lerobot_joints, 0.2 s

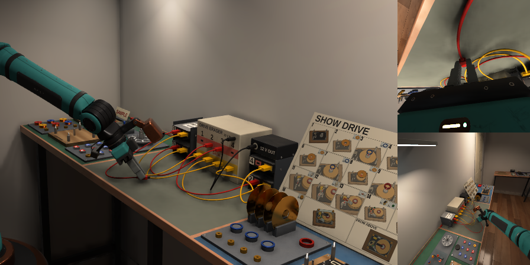R joints 72 -5 119 24 36 -40, 310 -584 25, 39 -42 -82, 74 67 0, 13. Camera -761 -1619 576, 77 58 -27, 61 -79 3
{"j1.pos": 71.7, "j2.pos": -5.1, "j3.pos": 118.6, "j4.pos": 23.8, "j5.pos": 36.0, "j6.pos": -39.6, "grip.pos": 12}

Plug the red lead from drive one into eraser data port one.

{"j1.pos": 70.4, "j2.pos": -3.8, "j3.pos": 113.0, "j4.pos": 25.7, "j5.pos": 42.4, "j6.pos": -45.1, "grip.pos": 0}
